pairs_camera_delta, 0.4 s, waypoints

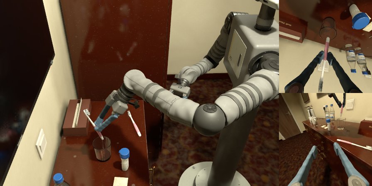R 148 90 1354, -47 75 -46, -87 -31 39, 62. L -171 138 1119, -62 72 32, 29 58 -76, 11. Camera 998, 0 -78 -62

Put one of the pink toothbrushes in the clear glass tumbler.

R: position x=+0 y=+0 z=+0 | L: position x=+1 y=+58 z=+45 rotation rx=+0.0 ry=+0.1 rz=-0.1 grip=-1
